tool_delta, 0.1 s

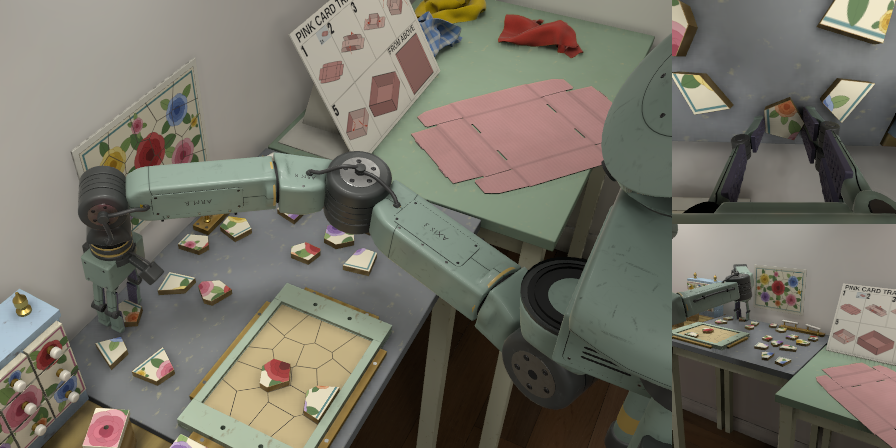R -355 951 844, -9 99 5, -46 0 -89, 47. Base. Camera 976, 0 67 74, 100 1 0

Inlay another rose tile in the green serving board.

R499500495500500500495 B500500500
